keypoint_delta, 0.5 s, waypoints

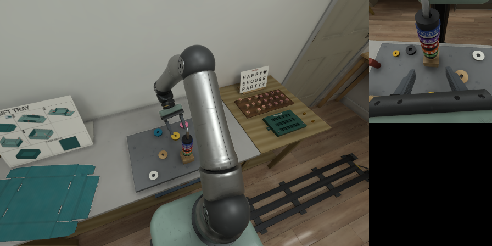R -33 652 465, 34 72 -61, -87 0 -49, 64. Base. Head -19 52. Camera 818, 0 79 61, 100 0 0

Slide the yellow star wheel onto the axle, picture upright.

R481591560493501489487501500 B500500500 E499500
